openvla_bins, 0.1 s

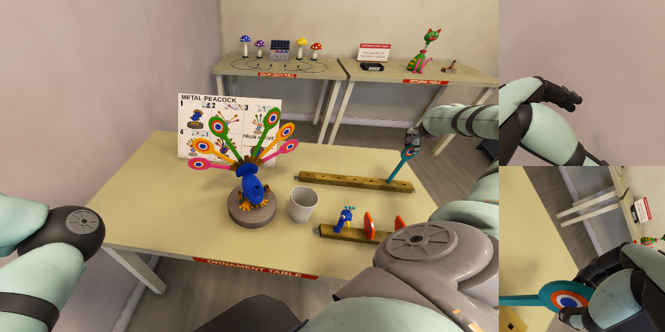R 596 -64 702, 33 73 60, 14 -67 73, 21, tips 12 22 104, 18 56 106, 3 56 106. L -592 9 105, -69 -33 64, 67 -62 41, 81, tips 13 10 103, 18 -89 104, 3 -89 105. Base. Head -28 43. Camera 648, 0 -73 -68

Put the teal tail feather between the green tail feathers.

128 128 128 128 128 128 52 128 130 128 128 125 128 129 125 128 128 128 128 128 128 128 255 128 128 128 128 128 128 128 128 128 128 128 128 128 128
